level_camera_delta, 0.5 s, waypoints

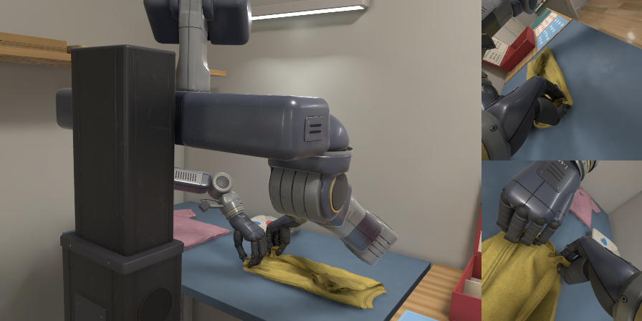R 130 469 1188, 0 100 1, -79 -1 61, 0, tips 16 48 119, 22 60 125, 4 60 124, -12 58 121, -28 60 109. L 37 468 1108, 4 100 -3, -80 5 60, 0, tips 17 -45 120, 21 -59 124, 5 -58 123, -12 -58 122, -27 -60 110. Base. Camera 484, 1 16 99, 100 -4 0

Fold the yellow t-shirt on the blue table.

R505504496499500500500t502521489i498481493m501491497r500498500l500498500 L502504498500500500501t502479489i499518493m500508498r500502500l500502500 B500500500
